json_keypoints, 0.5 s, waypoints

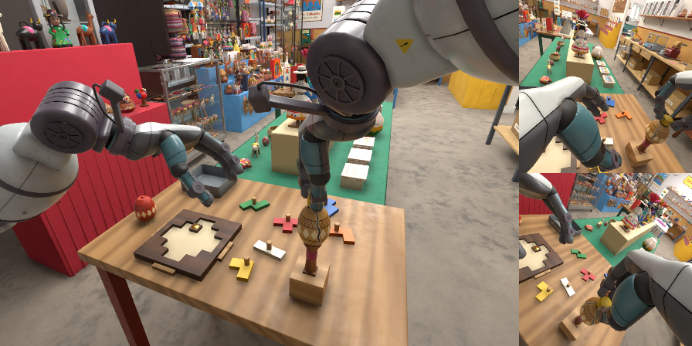R 654 -232 227, 1 0 -100, 90 43 1, 18, tips 22 37 153, 34 74 154, 9 77 154. L 626 -56 221, 9 -69 -71, -99 -12 0, 82, tips 21 -7 153, 33 -109 155, 9 -109 154. Base. Camera 275 -347 470, 77 45 -46, 48 -87 -4
{"right": {"points": [652.7, -231.2, 346.9, 636.5, -239.9, 226.8, 670.9, -223.5, 227.0], "thumb": [21.7, 37.1, 152.8], "index": [33.9, 74.3, 154.2], "middle": [9.0, 76.8, 154.1]}, "left": {"points": [615.3, 27.7, 307.0, 575.1, -62.0, 221.2, 676.6, -49.4, 221.4], "thumb": [21.4, -6.6, 153.4], "index": [33.4, -109.2, 154.7], "middle": [8.8, -109.2, 154.3]}, "base": [0.0, 0.0, 0.000]}

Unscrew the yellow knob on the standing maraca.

{"right": {"points": [653.3, -232.1, 345.3, 632.6, -233.1, 225.2, 675.1, -231.4, 225.4], "thumb": [21.5, 34.8, 153.1], "index": [34.1, 76.5, 154.3], "middle": [9.0, 78.7, 154.4]}, "left": {"points": [615.6, 27.9, 306.8, 575.3, -61.8, 221.0, 677.1, -49.2, 221.3], "thumb": [21.6, -6.3, 153.4], "index": [33.4, -109.4, 154.7], "middle": [8.8, -109.4, 154.6]}, "base": [-0.1, 0.1, 0.000]}
